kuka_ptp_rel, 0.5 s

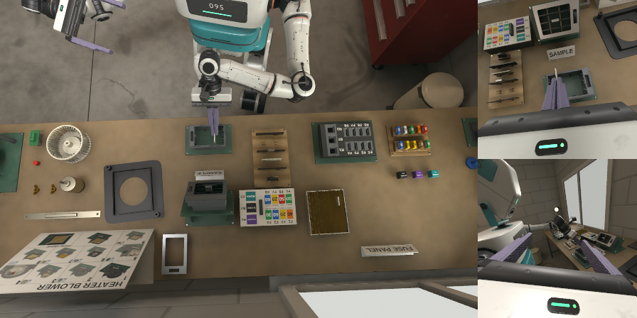R joints 13 55 37 111 -36 90 -16, 320 -276 341, 14 99 -7, 93 -16 -33, 128. L joints 80 17 -71 109 -130 111 89, 510 56 111, 54 11 -83, 20 -98 0, 2. Torso joints 297. Base. Camera 805 209 1095, -21 -5 -98, -20 98 0

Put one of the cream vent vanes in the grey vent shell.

R: PTP_REL {A1 -0.18, A2 -0.20, A3 0.06, A4 -0.01, A5 -0.12, A6 0.13, A7 -0.15}
L: PTP_REL {A1 2.21, A2 -0.28, A3 -5.84, A4 -1.13, A5 1.38, A6 -3.48, A7 4.81}
L: GRIP(0.0)
SET_torso({t1 1.4})
